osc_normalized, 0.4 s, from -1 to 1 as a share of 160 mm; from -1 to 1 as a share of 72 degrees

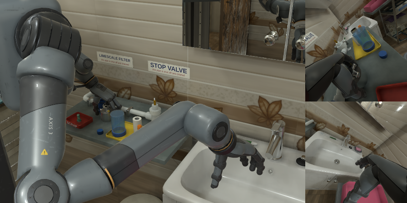R 389 -425 216, 0 1 -100, 100 0 0, 96, tips 17 -13 122, 29 106 123, 6 107 125, -18 107 121. L 418 339 27, 1 0 -100, -62 79 0, 73, tips 16 -2 123, 28 -91 125, 6 -91 125, -13 -40 66. Base. Camera -158 -917 819, 48 74 -48, 82 -57 -5

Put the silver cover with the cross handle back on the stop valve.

[0.000, 0.000, 0.000, 0.000, 0.000, 0.000, -1.00, 0.000, 0.000, 0.000, 0.000, 0.000, 0.000, 0.000, 0.000, 0.000, 0.000, 0.000, 0.000, 0.000, 0.000, -0.003, 0.000, 0.000, 0.000, -0.16, 0.006, -0.078, 0.000, -0.008, 0.058, 0.001, 0.000, 0.070, 0.000, 0.000, 0.000, 0.000, 0.000, 0.000, 0.000]
